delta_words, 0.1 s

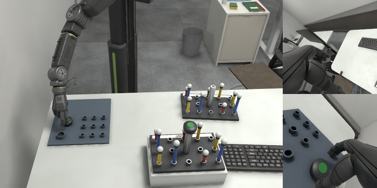R -343 912 915, 0 100 0, 14 0 -99, 65, tips 12 1 105, 20 78 106, 6 78 106, -8 34 55, -18 33 50. L 464 344 1149, 0 100 0, -89 0 46, 81, tips 13 10 103, 18 -89 104, 3 -90 105, -11 -90 102, -24 -88 86. Base. Camera 957, 0 64 76, 100 -1 0

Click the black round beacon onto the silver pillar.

R right 1 down 10t500501499i500500500m500500500l501500500 L right 0 B500500500
